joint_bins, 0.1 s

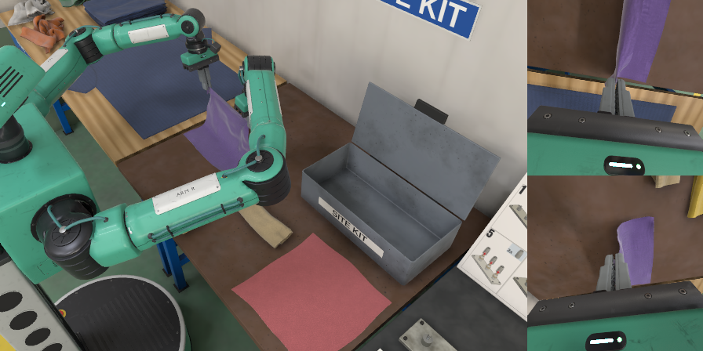R joints 102 24 -93 80 -73 86 -32, 658 -58 171, -1 17 -98, -100 2 2, 3. L joints 93 39 -78 85 99 -95 -43, 663 197 175, 0 -21 -98, -100 1 0, 3. Torso joints 514. Base. Camera 48 -903 1012, 42 56 -71, 78 -62 -2

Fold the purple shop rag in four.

126 127 127 124 127 126 125 13 127 127 125 124 128 131 125 14 128 128 128 128
